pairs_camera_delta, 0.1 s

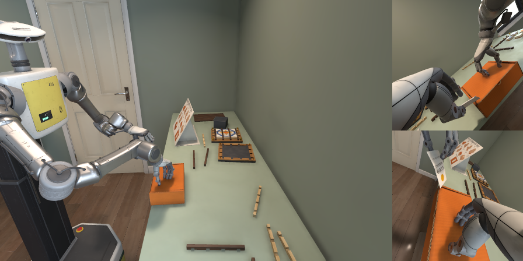R -172 249 1096, 0 94 33, 41 -30 86, 48, tips 13 18 134, 25 83 135, 6 83 135, -12 84 131. L -281 102 1240, 35 89 30, -91 25 33, 22, tips 15 -30 134, 25 -67 135, 6 -68 135, -11 -68 131. Base. Camera 1524, -2 -92 -39

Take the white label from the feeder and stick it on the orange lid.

R: position x=+0 y=+6 z=+2 rotation rx=+0.0 ry=-0.1 rz=+0.2 grip=+1 thumb thumb_x=+0 thumb_y=+0 thumb_z=+0 index index_x=+0 index_y=+1 index_z=+0 middle middle_x=+0 middle_y=+1 middle_z=+1 ring ring_x=+0 ring_y=+0 ring_z=+0 | L: position x=+0 y=+0 z=+0 grip=+1 thumb thumb_x=+0 thumb_y=+0 thumb_z=+0 index index_x=+0 index_y=-1 index_z=+0 middle middle_x=+0 middle_y=+0 middle_z=+0 ring ring_x=+0 ring_y=+0 ring_z=+0 | base forward=+0 left=+0 turn_left=+0.0
